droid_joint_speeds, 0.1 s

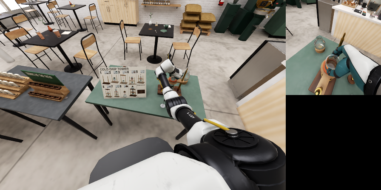R joints 41 16 52 -30 -81 114, 581 -513 215, 40 -16 -90, -39 -92 -1, 48, tips 15 15 124, 24 77 125, 6 78 125, -10 43 56, -22 42 51. Torso joints 426. Base. Camera 65 -30 781, 57 -21 -79, -34 -94 0

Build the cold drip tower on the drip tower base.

[-0.03, 0.00, -0.03, 0.00, 0.04, 0.03, 0.66, 0.000, 0.000, 0.000, 0.000, 0.000, 0.000, 0.000, 0.000, 0.000, 0.000, 0.000, 0.000, 0.000, 0.000, 0.000, 0.000, 0.000, 0.000, 0.00]
